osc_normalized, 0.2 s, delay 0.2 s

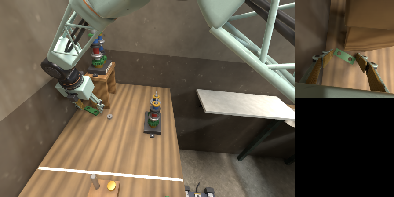R 932 465 26, 29 -19 -94, -55 -84 0, 100. Base. Camera 301 462 566, 68 -39 -62, -44 -89 8

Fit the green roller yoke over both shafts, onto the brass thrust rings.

[-0.125, 0.054, 0.004, 0.000, 0.000, 0.000, -0.05, 0.000, 0.000, 0.000]
